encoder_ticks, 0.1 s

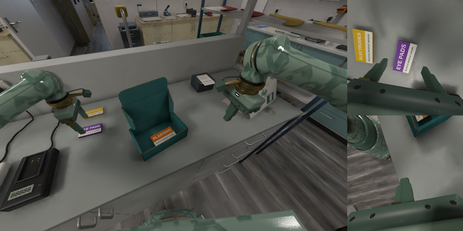R joints 88 56 -70 121 138 -123 2, 411 -226 162, -3 9 -100, 96 27 0, 0. L joints 68 58 -56 93 115 -120 -4, 506 372 69, 1 0 -100, -97 -26 -1, 84. Torso joints 310. Base. Head -5 49. Camera 155 -6 483, 66 -6 -75, -8 -100 0
3048,2683,1257,3422,3614,647,2070,0,2817,2703,1405,3109,3359,685,2001,84,310,0,0,2048,1994,2602

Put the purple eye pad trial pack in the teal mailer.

3048,2683,1257,3422,3614,647,2070,0,2817,2703,1405,3109,3359,685,2001,84,310,0,0,2048,1995,2602
